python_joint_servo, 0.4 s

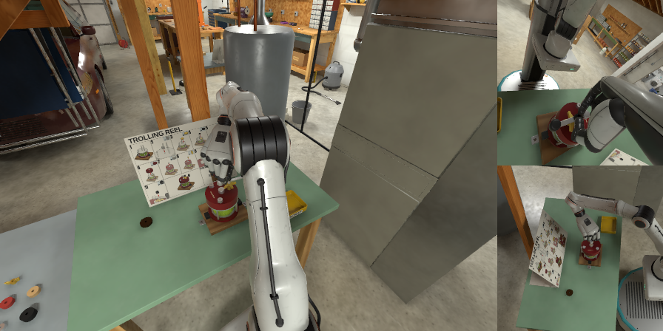R joints 23 34 71 -39 144 150, 536 -150 183, -3 4 -100, -65 76 5, 1, tips 24 50 155, 26 80 157, 9 64 89, -14 61 80, -31 59 73. Torso joints 444. Base. Camera 13 108 722, 64 -43 -63, -56 -83 0
arm.servo_j([0.397, 0.590, 1.242, -0.685, 2.510, 2.626])
arm.gripper.move(0.001)
arm.move_thumb(0.024, 0.050, 0.155)
arm.move_index(0.026, 0.080, 0.157)
arm.move_middle(0.009, 0.064, 0.089)
arm.move_ring(-0.014, 0.061, 0.080)
arm.move_little(-0.031, 0.059, 0.073)
torso.move(0.444)
base.move(0.000, 0.000, 0.000)

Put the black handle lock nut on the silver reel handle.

arm.servo_j([0.318, 0.605, 1.194, -1.046, 2.721, 2.160])
arm.gripper.move(0.004)
arm.move_thumb(0.024, 0.047, 0.155)
arm.move_index(0.026, 0.083, 0.158)
arm.move_middle(0.009, 0.063, 0.090)
arm.move_ring(-0.014, 0.061, 0.079)
